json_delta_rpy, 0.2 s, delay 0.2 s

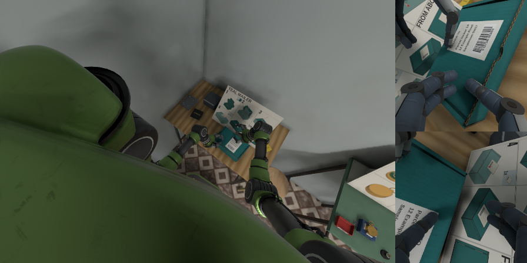R 561 4 114, 35 53 -77, 83 21 52, 71, tips 0 -43 145, 12 45 147, -12 46 147. L 453 75 94, 64 -48 -60, -75 -23 -62, 11, tips 0 15 145, 12 -14 147, -12 -14 146. Base. Camera 82 32 974, 35 22 -91, 53 -85 0

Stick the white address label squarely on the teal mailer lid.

{"right": {"position": {"x": -10.0, "y": 2.6, "z": -0.6}, "grip": 0.62, "thumb": {"thumb_x": 0.0, "thumb_y": -1.0, "thumb_z": 0.0}}, "left": {"position": {"x": -0.3, "y": 0.1, "z": 0.1}, "grip": 0.15}}
